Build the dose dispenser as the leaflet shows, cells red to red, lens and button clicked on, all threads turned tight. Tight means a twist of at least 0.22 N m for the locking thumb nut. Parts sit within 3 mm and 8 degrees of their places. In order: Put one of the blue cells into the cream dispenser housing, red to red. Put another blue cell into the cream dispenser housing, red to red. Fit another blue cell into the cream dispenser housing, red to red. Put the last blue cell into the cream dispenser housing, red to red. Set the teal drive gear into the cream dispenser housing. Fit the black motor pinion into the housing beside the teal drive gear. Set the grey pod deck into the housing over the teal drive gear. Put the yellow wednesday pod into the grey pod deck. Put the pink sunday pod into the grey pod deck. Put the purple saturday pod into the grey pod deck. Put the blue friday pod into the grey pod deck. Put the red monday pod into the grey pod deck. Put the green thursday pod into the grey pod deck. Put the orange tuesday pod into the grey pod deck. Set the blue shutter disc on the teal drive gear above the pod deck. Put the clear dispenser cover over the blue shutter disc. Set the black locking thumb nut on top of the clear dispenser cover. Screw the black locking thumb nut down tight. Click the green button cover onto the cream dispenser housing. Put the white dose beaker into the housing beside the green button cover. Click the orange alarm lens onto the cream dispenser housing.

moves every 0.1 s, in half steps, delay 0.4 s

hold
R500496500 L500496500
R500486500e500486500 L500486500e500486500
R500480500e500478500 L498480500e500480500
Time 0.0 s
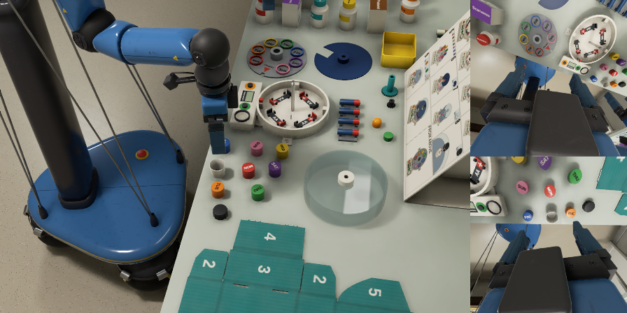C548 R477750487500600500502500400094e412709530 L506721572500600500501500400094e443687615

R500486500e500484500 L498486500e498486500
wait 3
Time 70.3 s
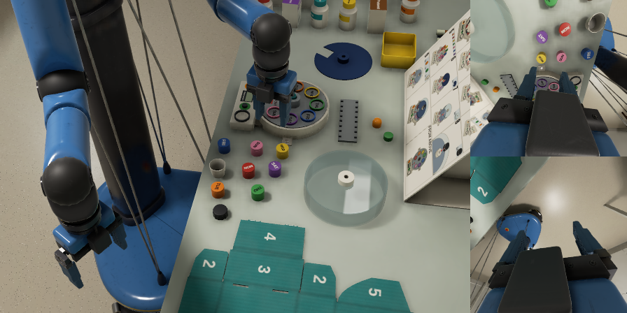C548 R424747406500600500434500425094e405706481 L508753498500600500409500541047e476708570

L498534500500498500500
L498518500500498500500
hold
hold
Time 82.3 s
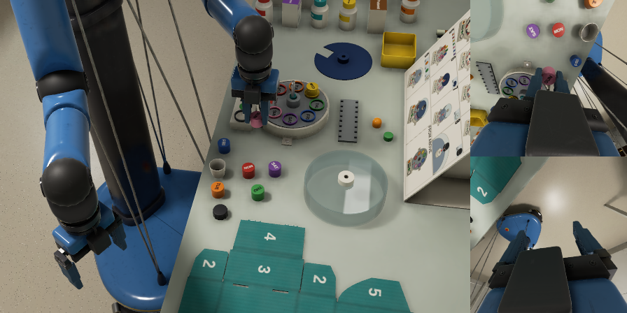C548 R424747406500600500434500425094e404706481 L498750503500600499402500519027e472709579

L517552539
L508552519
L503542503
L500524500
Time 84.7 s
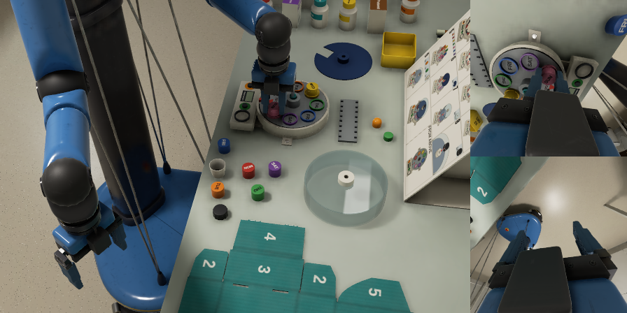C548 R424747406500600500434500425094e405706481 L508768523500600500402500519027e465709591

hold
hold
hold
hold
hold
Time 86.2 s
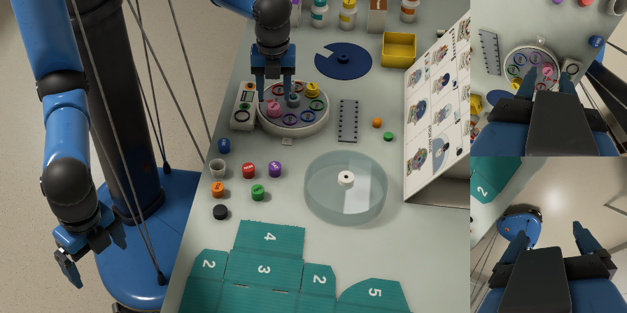C548 R424747406500600500434500425094e404706481 L507750513500600499400500503047e472709579

L498550441498478500500
L499564469498480500500
L500562490498484500500
L500550500498490500500
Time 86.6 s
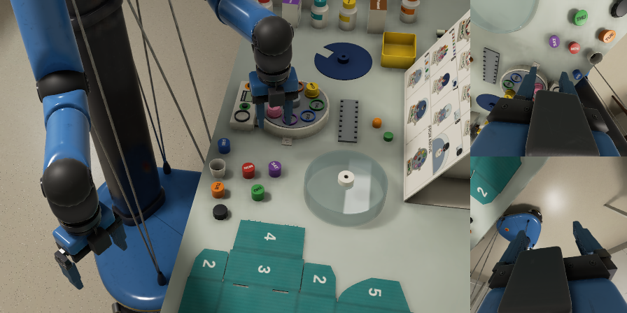C548 R424747406500600500434500425094e405706481 L506752490500600500402500483047e478706562

L500528502500494500500
hold
hold
hold
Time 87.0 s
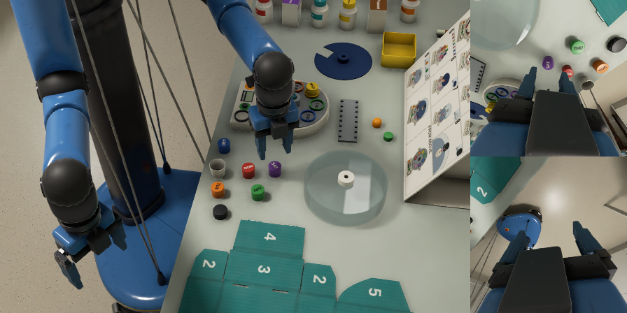C548 R424747406500600500434500425094e404706481 L506765484500600500405500469047e479705559

L500520500
L502542500
L502544500
L502534500
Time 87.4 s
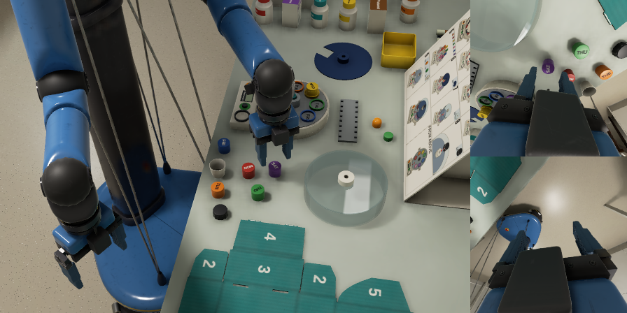C548 R424747406500600500434500425094e404706481 L506767484500600500405500467047e479705559

L500518500
hold
hold
L500500502500500498477
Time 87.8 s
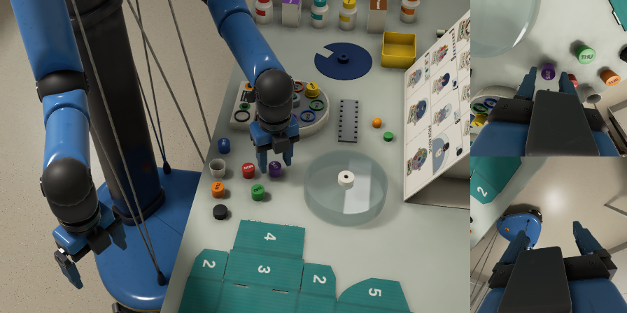C548 R424747406500600500434500425094e405706481 L507775484500600501405500467047e479705558

hold
L500500500
hold
hold
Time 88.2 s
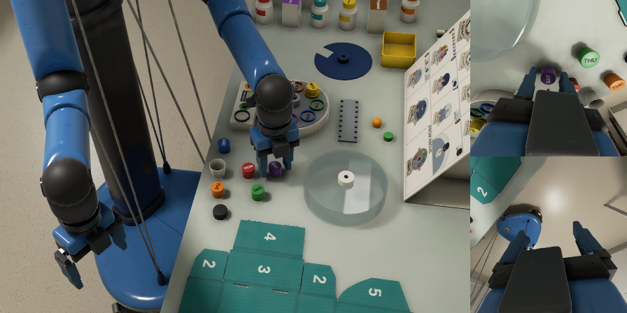C548 R424747406500600500434500425094e405706481 L507776484500600500405500467047e479705558

hold
hold
L500500500500500500495
hold
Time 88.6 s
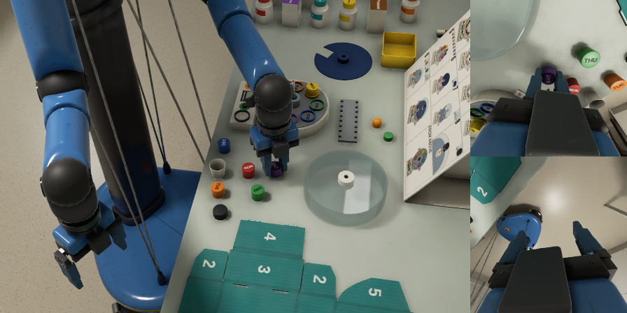C548 R424747406500600500434500425094e405706481 L507777484501600500405501467027e479705558

hold
L500470500
L500440500
L498418500
L499406506500500502500
L505406523
L514416544
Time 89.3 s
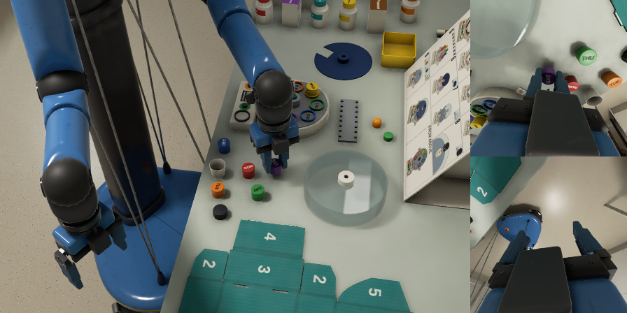C548 R424747406500600500434500425094e405706481 L507770484501600500405501467027e479705559

L522444569
L527476590
L530498602
L530510600
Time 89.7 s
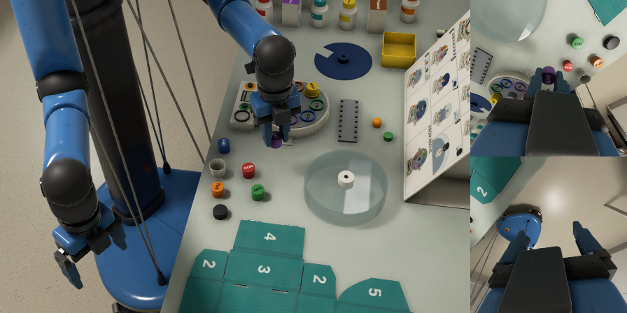C548 R424747406500600500434500425094e404706481 L508750489500600500405500467027e479706562

L525532580
L518552557
L509556531
L505548511
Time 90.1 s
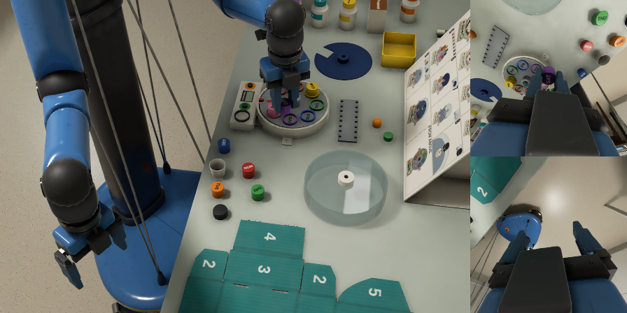C548 R424747406500600500434500425094e404706481 L514748509500600499405499467027e474709576

L500528502
hold
hold
hold
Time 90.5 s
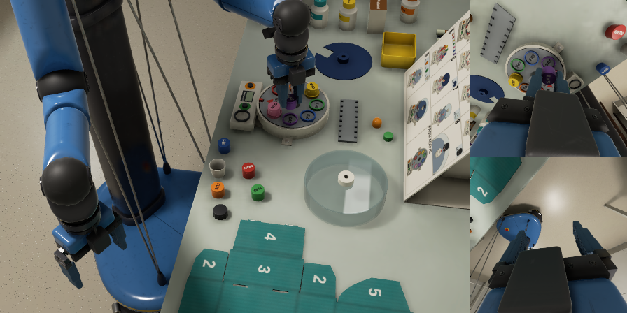C548 R424747406500600500434500425094e404706481 L517759518500600500405500467027e471709582

L500516500
L500530500
L500526500
L500516500
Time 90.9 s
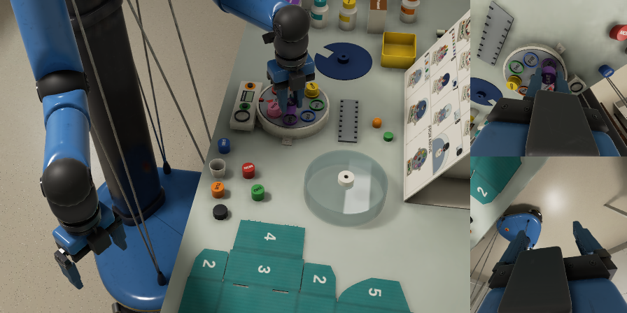C548 R424747406500600500434500425094e405706481 L517760518500600500405500467027e471709582

L500512500
L499510502
L499508502
L500508500
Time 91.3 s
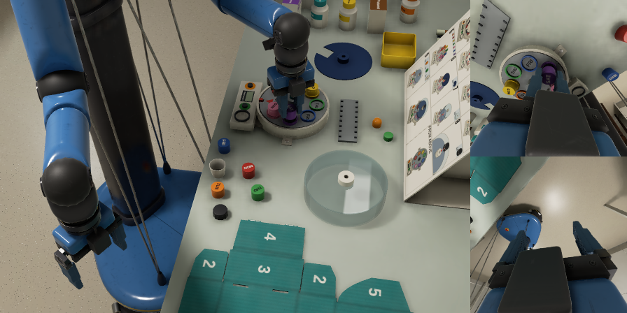C548 R424747406500600500434500425094e404706481 L517766517500600500405500467027e471709583

L500506500
L500504500
hold
L500500500
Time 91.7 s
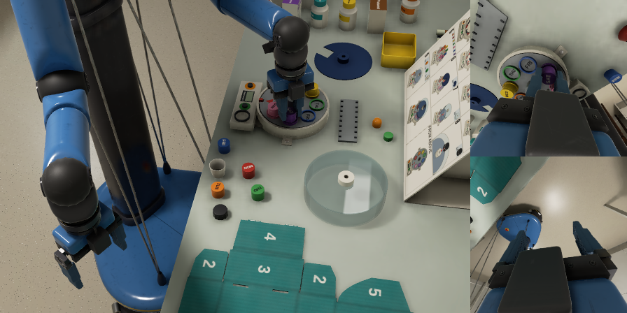C548 R424747406500600500434500425094e405706481 L517768518500600500405500467027e471709583

hold
hold
L500500500500500500513
hold
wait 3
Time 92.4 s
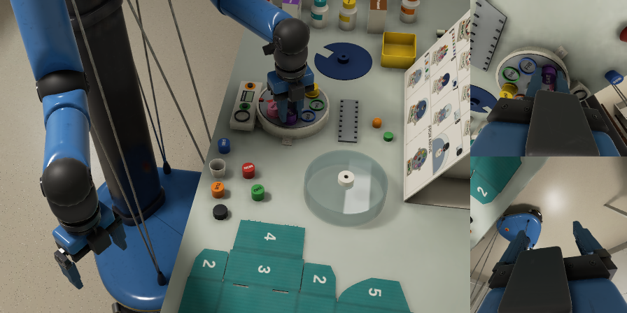C548 R424747406500600500434500425094e405706481 L517768518500600500405500467027e471709583

hold
hold
hold
L500472500
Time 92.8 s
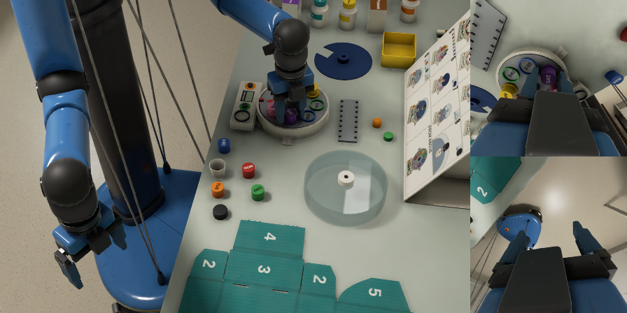C548 R424747406500600500434500425094e405706481 L517768518500600500405500467040e471709583

L496442499500500500507
L482424494
L462422486
L435444476
L413472469
L402492468
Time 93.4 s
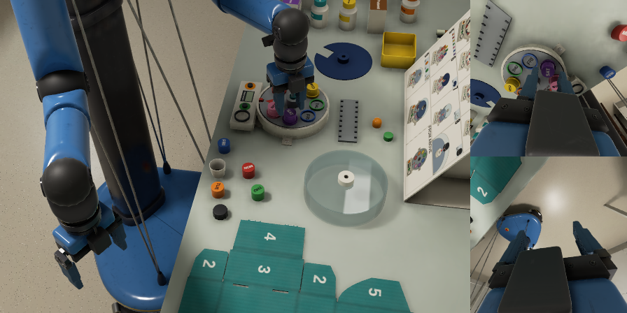C548 R424747406500600500434500425094e405706481 L515758517500600500405500467040e471709583

L400502466
L403514465
L410528468
L435552478
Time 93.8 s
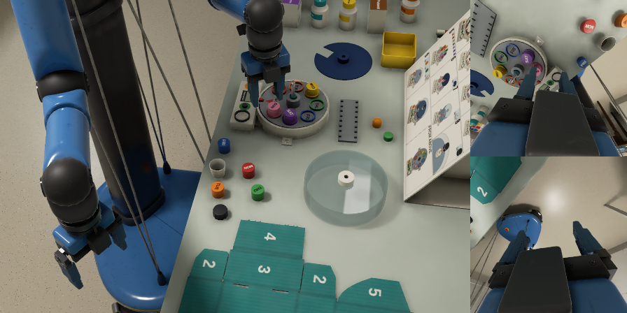C548 R424747406500600500434500425094e405706481 L498749511500600500405500467047e470709583

L464570488
L486566495
L496552499
L500528500
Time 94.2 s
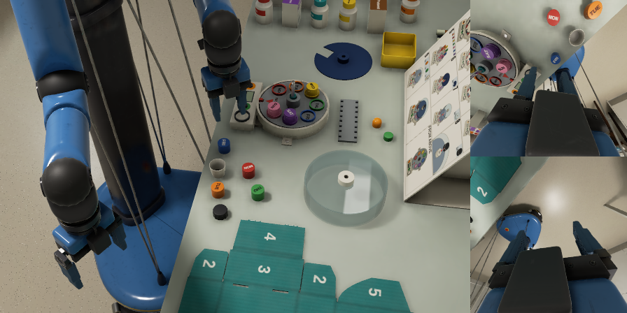C548 R424747406500600500434500425094e405706481 L479756504501600500405501468047e470709582

hold
L500500500
hold
L500504500
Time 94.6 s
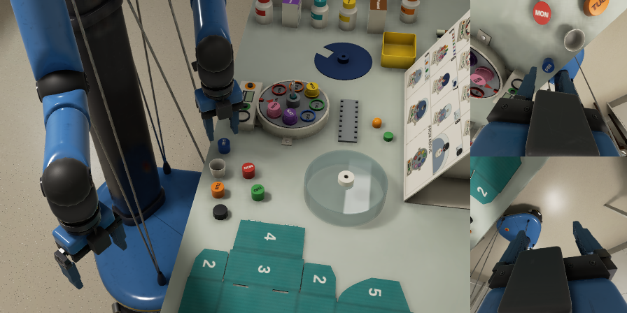C548 R424747406500600500434500425094e405706481 L477767503500600500405500467047e470709583

L500520500
L502538500
L502542500
L500534500
L500520500
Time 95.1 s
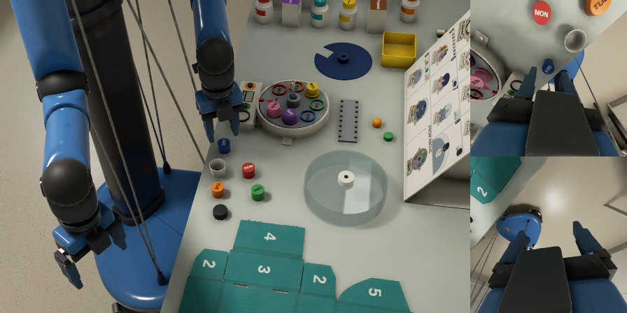C548 R424747406500600500434500425094e404706481 L477769503500600500405500467047e470709583

hold
hold
L498498500500500500477
hold
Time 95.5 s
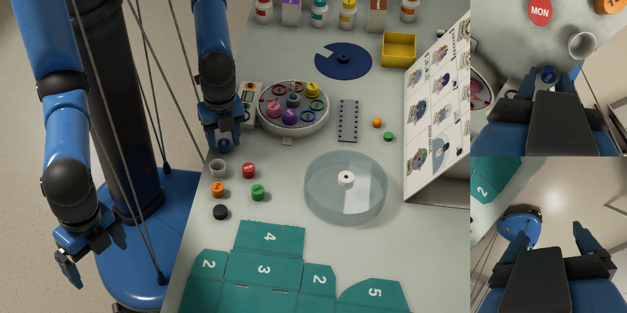C548 R424747406500600500434500425094e405706481 L478777503500600500405500467047e470709582

hold
hold
hold
hold
hold
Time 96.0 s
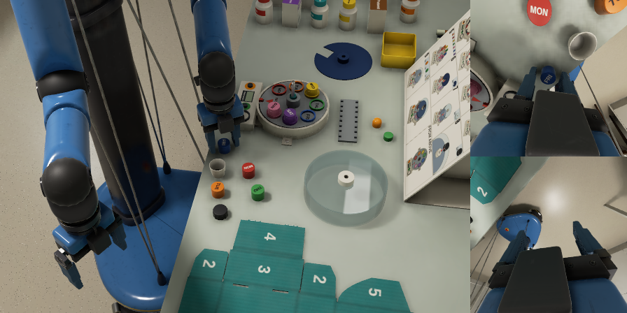C548 R424747406500600500434500425094e405706481 L477777503500600500405500467047e470709582

hold
L500474500500500500495
L500446500
L500424500500492500500
L502410501500484500500
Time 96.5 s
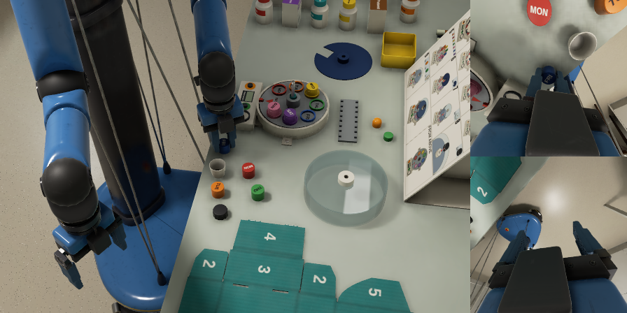C548 R424747406500600500434500425094e405706481 L477777503500600500405500467027e470709582

L514408505500476500500
L531416509500472500500
L558440519502470500500
L580466526502470500500
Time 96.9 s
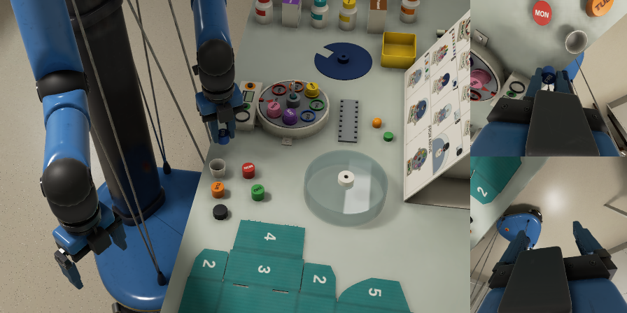C548 R424747406500600500434500425094e405706481 L478763503500600500407500463027e470709583

L591486530500470500500
L596496531500470498500
L596500531501470498500
L596502531502470500500
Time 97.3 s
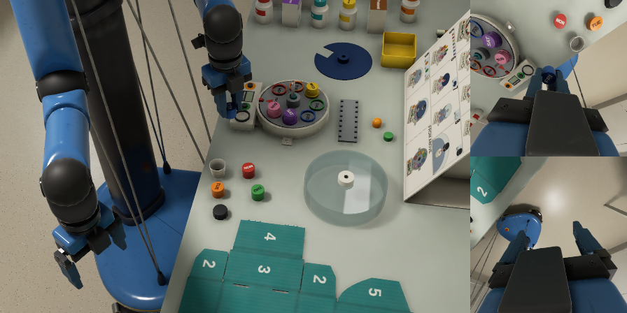C548 R424747406500600500434500425094e404706481 L487748506500600500417500445027e470709582

L596508531500470500500
L591518530500470498500
L571536522501472498500
L549552515501476498500
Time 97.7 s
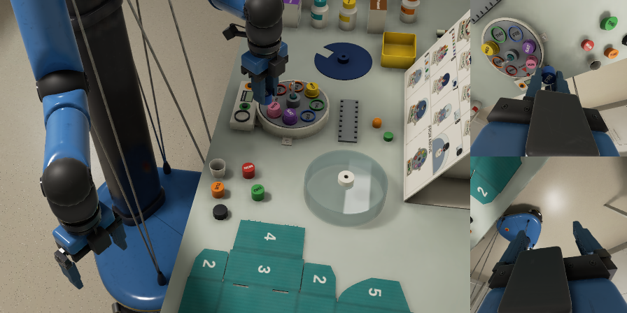C548 R424747406500600500434500425094e405706481 L508746513499600500432499427027e472709581

L527554510500482498500
L509544504500488498500
L500524500500494500500
L498506500500498500500
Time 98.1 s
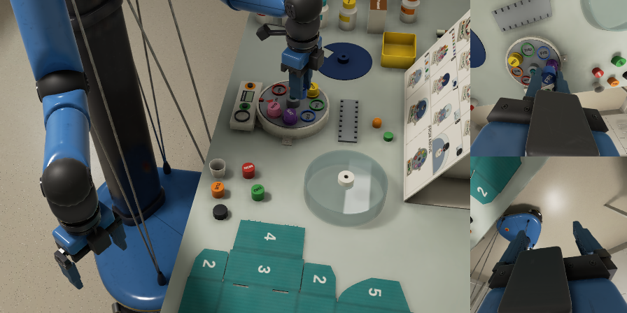C548 R424747406500600500434500425094e404706481 L525752519499600500449500414027e474709579

L500500500
hold
L500502500
L500516500
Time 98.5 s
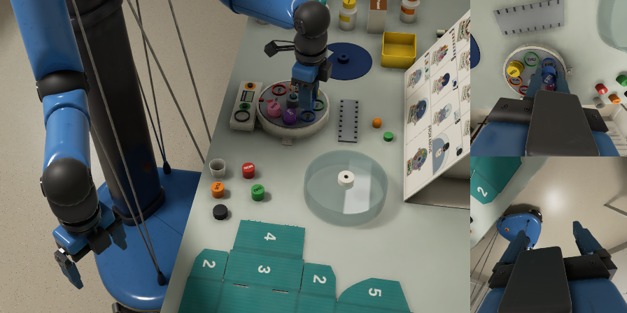C548 R424747406500600500434500425094e405706481 L527760520500600500456500410027e474709579

L500528500
L500526500
L500516502
L500512502
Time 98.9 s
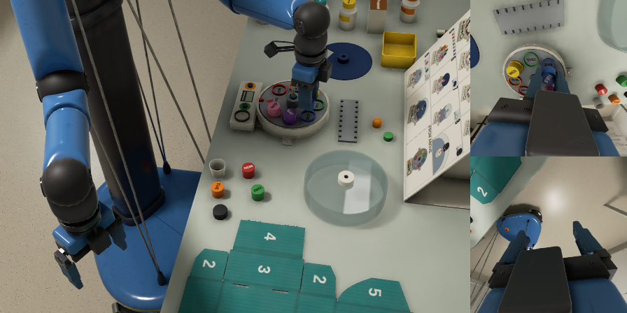C548 R424747406500600500434500425094e405706481 L527761520500600500456500410027e474709579

L498510500
L498508500
L500508500
L500506500
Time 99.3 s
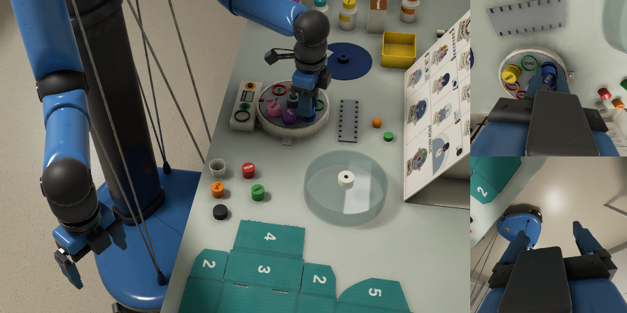C548 R424747406500600500434500425094e405706481 L528766520500600500456500410027e474709579

L500504500
L500502500
hold
hold
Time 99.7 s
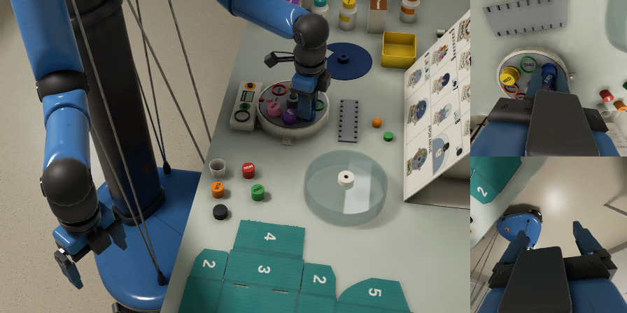C548 R424747406500600500434500425094e405706481 L527768520500600500456500410027e474709579

L500500500500500500513
hold
hold
hold
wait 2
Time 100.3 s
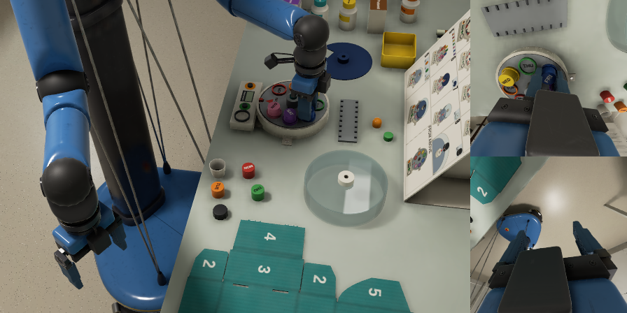C548 R424747406500600500434500425094e405706481 L527768520500600500456500410030e474709579

L500472500
L498444499500500500507
L487428489500502500500
L474424475500504500500
L455442455
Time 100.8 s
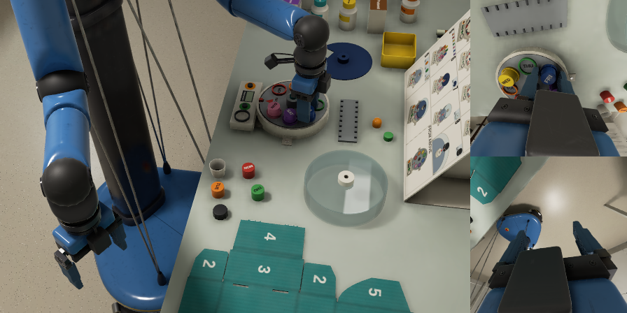C548 R424747406500600500434500425094e405706481 L527768520500600500456500410040e474709579

L438470437500502500500
L430488428500504500500
L428498429500504502500
L428500429500504502500
